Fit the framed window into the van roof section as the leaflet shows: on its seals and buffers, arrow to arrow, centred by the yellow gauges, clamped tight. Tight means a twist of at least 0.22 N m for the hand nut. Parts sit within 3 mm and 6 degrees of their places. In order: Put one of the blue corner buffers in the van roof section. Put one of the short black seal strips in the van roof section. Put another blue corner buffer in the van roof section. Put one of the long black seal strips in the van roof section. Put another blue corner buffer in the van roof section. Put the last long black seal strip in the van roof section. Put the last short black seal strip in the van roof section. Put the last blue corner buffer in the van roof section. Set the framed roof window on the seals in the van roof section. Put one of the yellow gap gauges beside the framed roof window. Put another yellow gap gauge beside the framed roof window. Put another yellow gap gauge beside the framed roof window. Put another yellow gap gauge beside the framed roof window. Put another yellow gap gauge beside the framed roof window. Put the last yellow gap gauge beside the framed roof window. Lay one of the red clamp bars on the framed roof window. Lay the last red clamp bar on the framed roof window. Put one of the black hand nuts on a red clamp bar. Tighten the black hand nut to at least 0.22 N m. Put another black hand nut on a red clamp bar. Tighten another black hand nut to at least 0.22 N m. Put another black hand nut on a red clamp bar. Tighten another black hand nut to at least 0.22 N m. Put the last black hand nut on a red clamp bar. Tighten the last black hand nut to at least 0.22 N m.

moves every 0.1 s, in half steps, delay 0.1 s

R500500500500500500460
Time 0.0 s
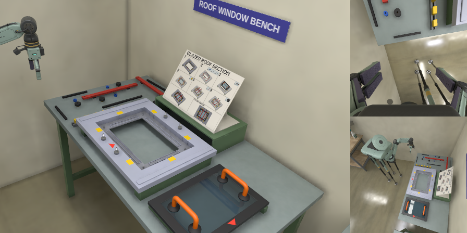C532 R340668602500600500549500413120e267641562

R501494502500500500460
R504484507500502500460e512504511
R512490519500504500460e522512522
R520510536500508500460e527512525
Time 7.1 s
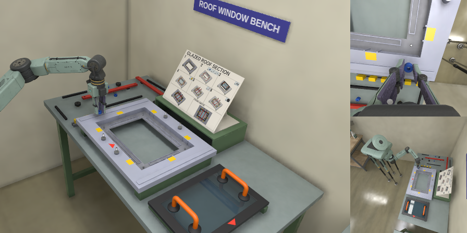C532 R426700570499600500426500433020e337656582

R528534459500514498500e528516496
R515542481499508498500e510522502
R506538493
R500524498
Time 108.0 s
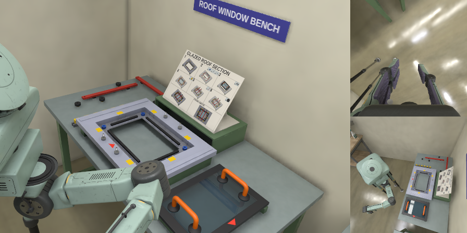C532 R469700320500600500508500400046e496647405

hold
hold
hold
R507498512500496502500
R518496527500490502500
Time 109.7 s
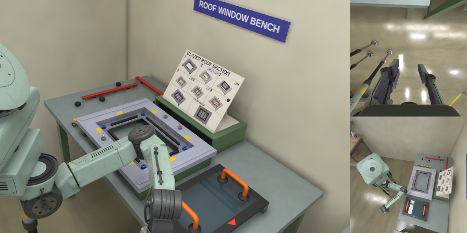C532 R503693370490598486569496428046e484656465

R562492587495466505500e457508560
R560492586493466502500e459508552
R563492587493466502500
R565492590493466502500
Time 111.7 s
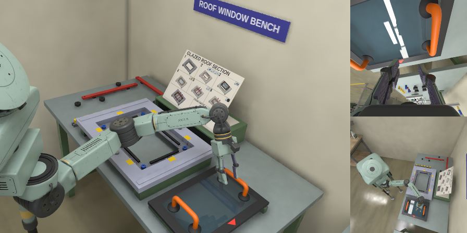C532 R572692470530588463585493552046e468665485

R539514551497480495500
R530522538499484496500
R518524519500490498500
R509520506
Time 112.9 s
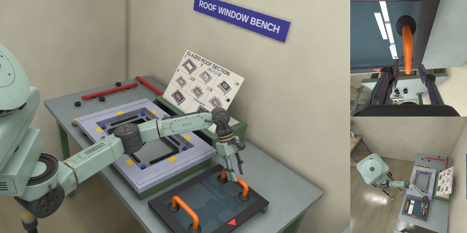C532 R580706480537586466577491563046e471672483

R502532500e495512503
R500520502e497504503
R500510500
hold
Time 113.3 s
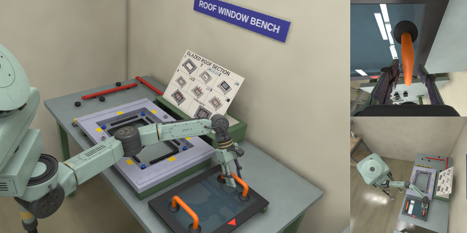C532 R580710480537586466577492563046e470674484

hold
R500500500500500500460
R500498500500500500460
R500500500500500500460
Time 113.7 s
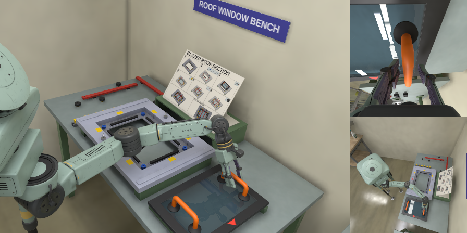C532 R580711480537586466577491563041e470674484

R500500500500500500460
hold
hold
hold
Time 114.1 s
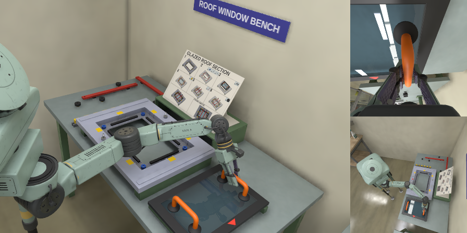C532 R580711480537586465578492563017e470674484

hold
hold
hold
hold
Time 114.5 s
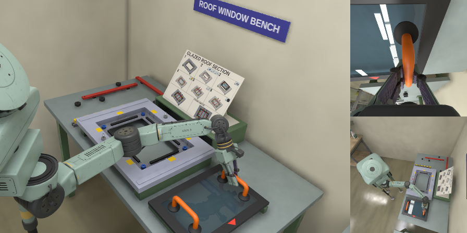C532 R580711480537586465578492562017e470674484

hold
R498492500
R496482499502500499500
R493464496503500497500
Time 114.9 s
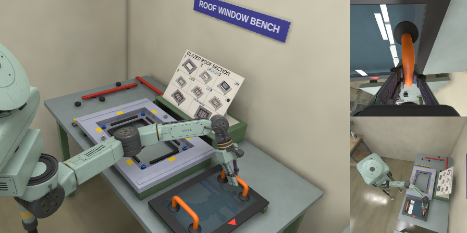C532 R580710480538586466578491562016e469674484

R490446491504500493500
R484432488504500493500
R479418487503498495500e476464515
R471408483502498492500e469458519
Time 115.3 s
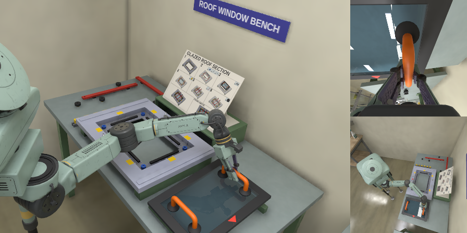C532 R577699478542586470577484562017e464669488

R469404476502498490500e462458520
R463408473504500491500e463462518
R460410470504500491500e457462516
R454412468505500489500e457462516
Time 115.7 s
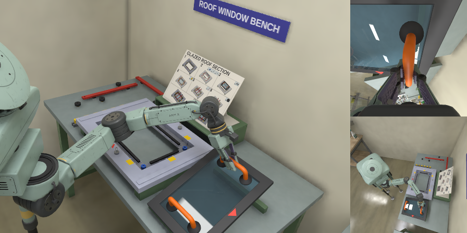C532 R570681472548584475575475561017e455661492

R451412464505500489500e456462514
R449418463506500491500e458462511
R446422460506500491500e459464509
R442426457504500491500e457466508
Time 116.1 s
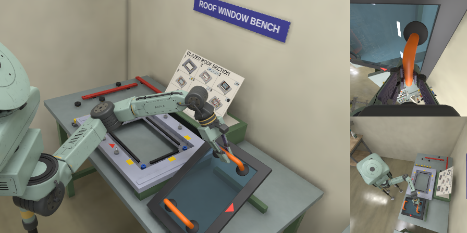C532 R559665463555581481572464559017e445653495

R439430455504500491500e455466506
R437434452504500491500e458468504
R435438452504500491500e458470502
R432442449507502489500e456470502
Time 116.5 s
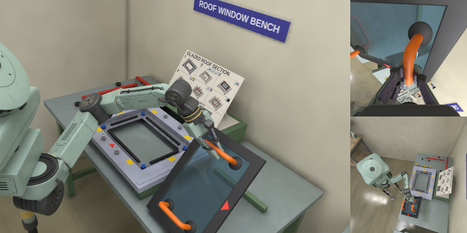C532 R544652451562577487569454556017e435646497

R432446449505502489500e457472500
R438442456504500493500
R449430463501500494500
R468410478501500496500
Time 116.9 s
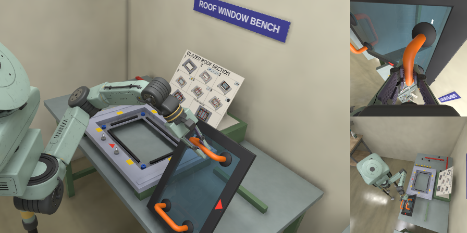C532 R532641441567574490566447553017e427640496

R485396492e521470480
R496390501497500497500e540480479
R498390500495502495500e552492482
R494404492495506495500e542490481
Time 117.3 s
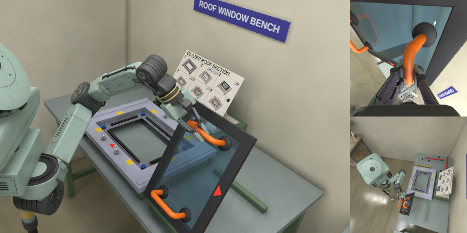C532 R531623441565575490567448553017e435634491

R489426485497512495500
R481452477497518495500
R474474469497522497500
R472488464496526499500
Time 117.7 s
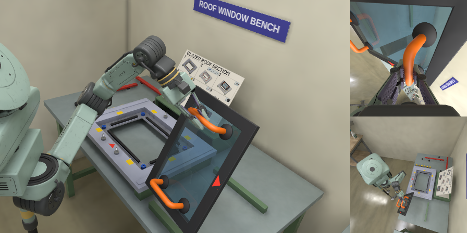C532 R527614435565573479574447542017e439633489

R472490462498528501500
R472488462498526500500
R470490464496526499500e509514504
R469490466496526499500e510512502
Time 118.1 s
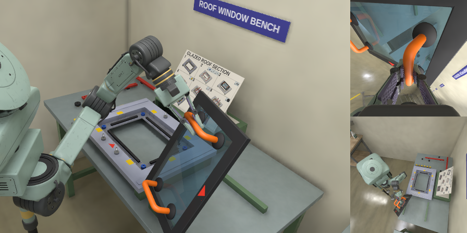C532 R522614427560573467580447527017e443637490

R471490466498526500500e515510497
R472490464500526500500e520508494
R470490462498526500500e522508495
R470488464498526501500e520508494
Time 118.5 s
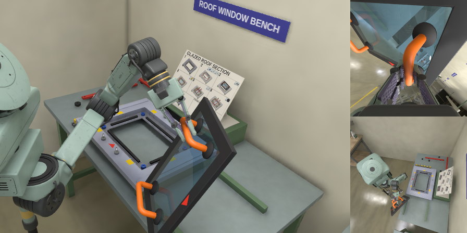C532 R517614419552573456584446510017e447640489

R472490464498526501500e522510493
R472490464498526501500e523506491
R472490464498526500500
R469490466500526500500
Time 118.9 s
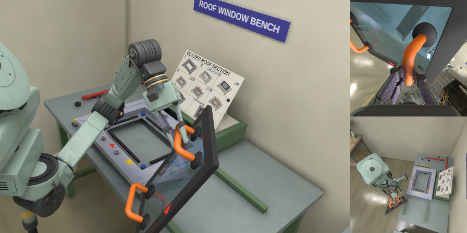C532 R511614410540573444584446490017e453642487

R469490466500526500500
R470490464498526501500
R472490464498526501500
R471490466498526501500
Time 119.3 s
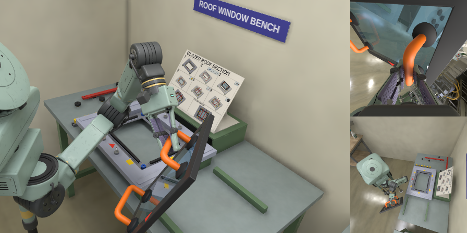C532 R506614402529573438581447475017e459643484

R471490466500526500500
R471490466500526500500
R472490464500526502500
R472490464498526501500
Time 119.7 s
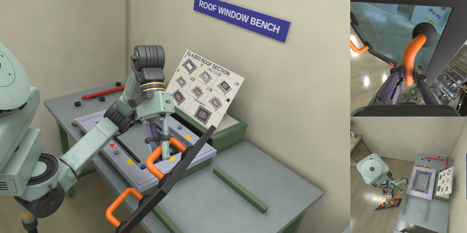C532 R500614394516573434573447458017e466644479

R471490466498524501500
R471490468500526502500e522498476
R471490466500526502500e523494473
R472490464500526500500e526496469
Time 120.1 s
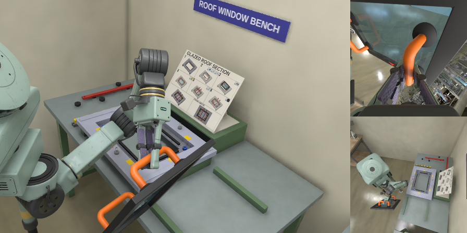C532 R494614385500573432562447443017e471644474

R472490464498526500500e528498468
R471490466500526502500e526496467
R471490466500526502500e527494463
R471490466500526502500e525494463
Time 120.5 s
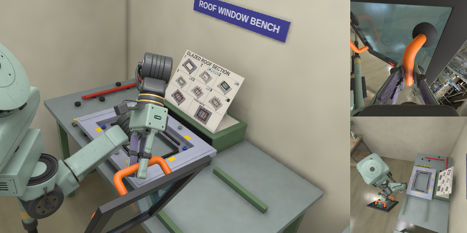C532 R488614377486573433549446431017e478644467

R471490466500526502500e523494462
R471490466500526502500e524494459
R473492467500526500500e522494458
R473492467500526500500e520490458
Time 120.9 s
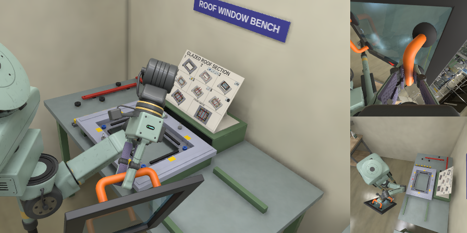C532 R482615369473573437533446423017e484644458

R471490466500526500500
R471490466501524502500
R473490467501524502500
R474490469501524502500
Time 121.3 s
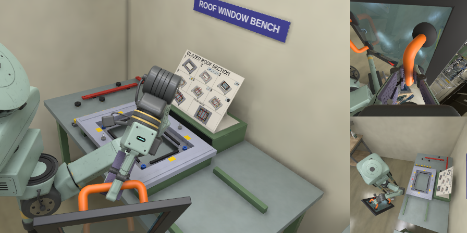C532 R476614362462573444519447418017e488643448

R476490472500524500500
R477492476500520500500
R480490479500516502500
R485490484501514502500
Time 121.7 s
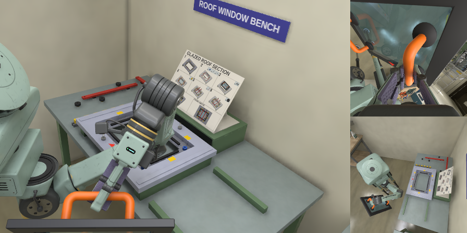C532 R471614355452573451504446416017e492642439

R489490487502512500500
R492492492502508500500
R495490497500504502500
R498490500
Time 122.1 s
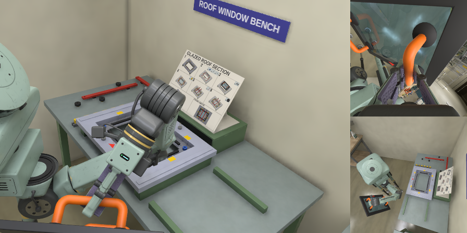C532 R470614353450573454499446416017e493642435

R500490502502500500500
hold
hold
hold
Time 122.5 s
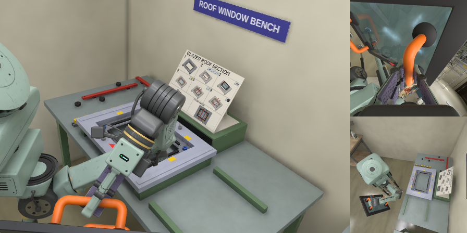C532 R470614353450574454499447415017e492642434

hold
R499490504
hold
R499490504
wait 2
B500501501
B501503503
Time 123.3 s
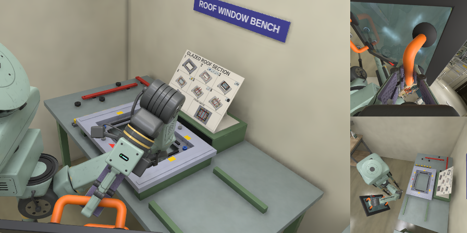C532 R470614353450573454500447415017e492642435

B502507505
R501490504502502500500 B503511508
R501490506 B505514511
B506517513
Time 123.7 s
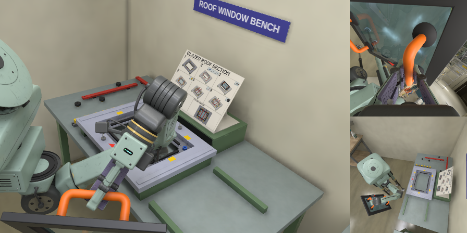C532 R472614360451574454500447415017e493642442

B506520516
B507523518
B508526520
B509529523
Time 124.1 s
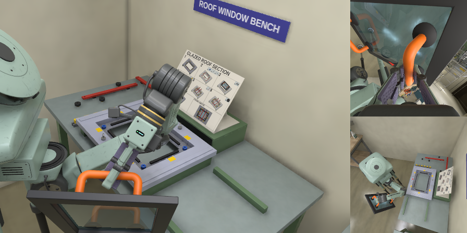C532 R477614377453574451505447415017e493642459

B509532525
B510535527
B511537529
B511538530
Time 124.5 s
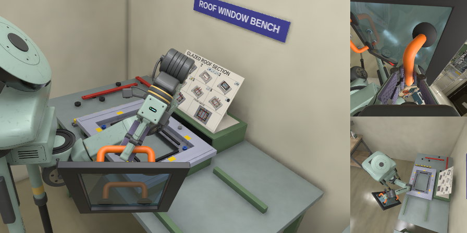C532 R483614405458574447513447416017e492642485

B511540532
B512542533
B513542533
B513544535
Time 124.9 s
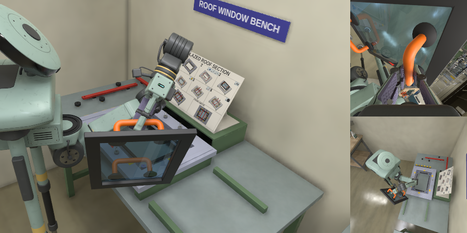C532 R486614437464574443521447418017e487642517

B513545535
B513545535
B512544535
B512545536
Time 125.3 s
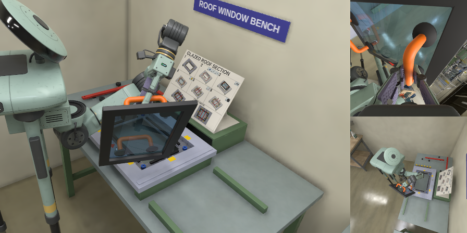C532 R486614471470574439530447421017e479641551

B513545535
B513544534
B512542533
B512541532
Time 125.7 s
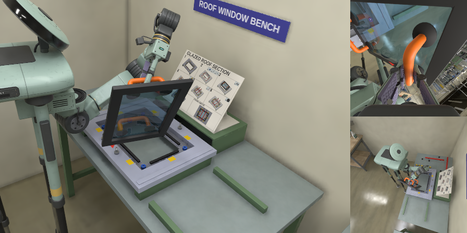C532 R483614500476574437537447424017e467641583

B512540531
B511538530
B511536529
B510533526
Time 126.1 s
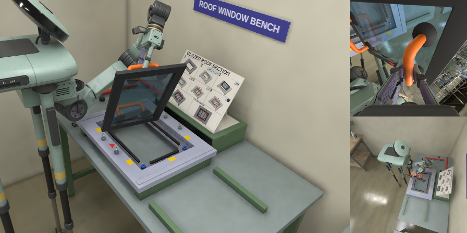C532 R478614529482574435544447428017e454641610

B509532525
B508529523
B508527521
B507523518
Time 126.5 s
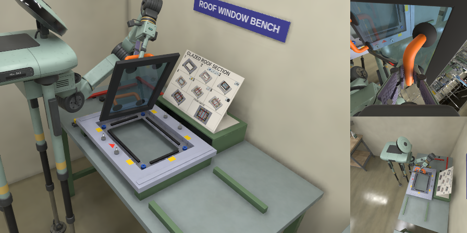C532 R471614551486574434549447431017e442641629

B506519515
B505516513
B504513510
B503510508
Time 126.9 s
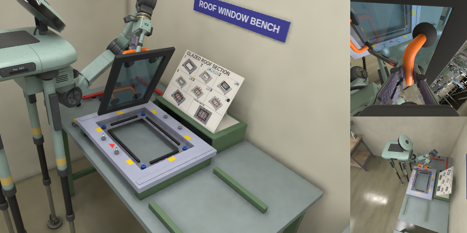C532 R467614564489574433552447433017e435641640

B502506505
B501503502
hold
hold
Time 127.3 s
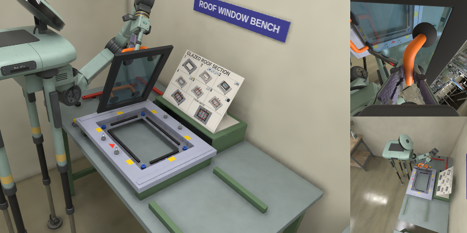C532 R466614565490574433553447433017e433641643

hold
hold
R499496504
R499502506
R500510508
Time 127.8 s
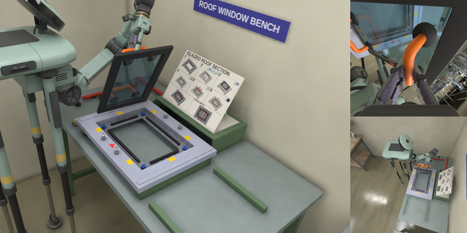C532 R467615566490574433552447433017e433643643

R499516512
R499520512
R499522512
R500522508
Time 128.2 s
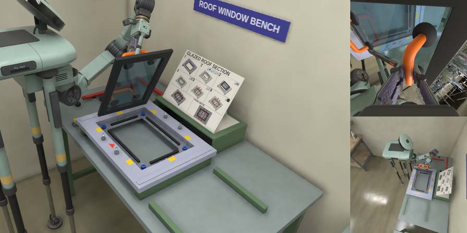C532 R467621567490574433552447434017e432648646

R499520506
R499514506
R499506506
R499498504
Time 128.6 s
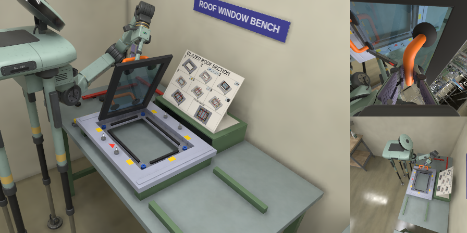C532 R467627568490574433553447434017e432652648

R498494501
hold
hold
hold
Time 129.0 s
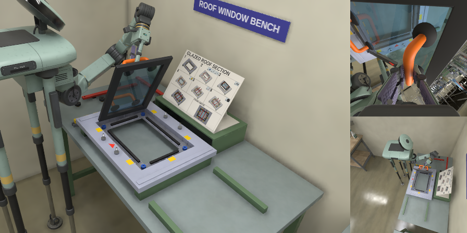C532 R467628568490574433553447433017e432653648

R498494501
R498498500
R498502501
R500506502
R500508502
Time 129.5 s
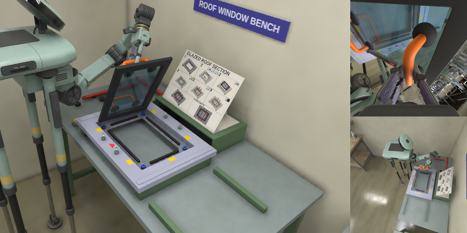C532 R467630568490574433552447434017e432655649

R498508501
R497504503
R497502503
R496500499
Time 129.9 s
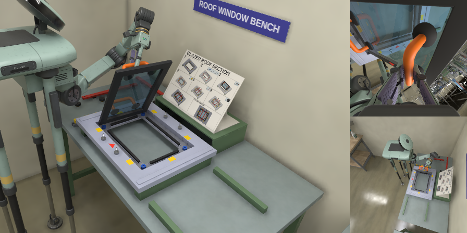C532 R467633568490574433552447433017e431657650

R493498494
hold
hold
hold
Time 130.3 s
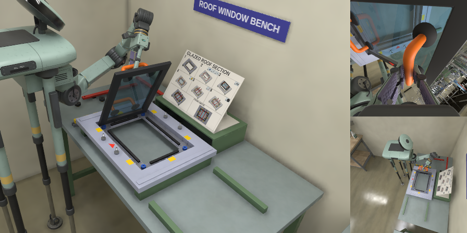C532 R466634567490575434552448433017e431657650

R503496497
R507500489499498504500
R515504479501498506500
R523508473502500507500e515496487
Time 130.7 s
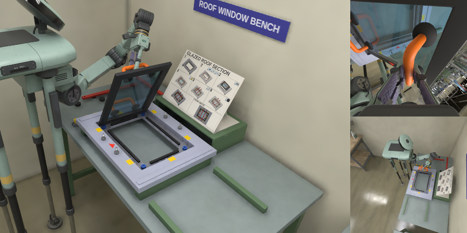C532 R467635565490575435553449432017e433656648

R530518460502500507500e523494481
R536524453505500505500e528496476
R542532446507498506500e534496469
R547540441507498504500e537496464
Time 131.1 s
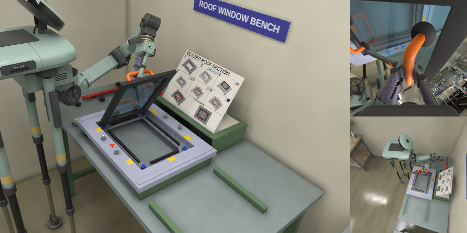C532 R474639556485577439556455430017e440653642

R545544443507498504500e535500465
R544546447509498506500e533502465
R541550450509498506500
R541554450509498506500
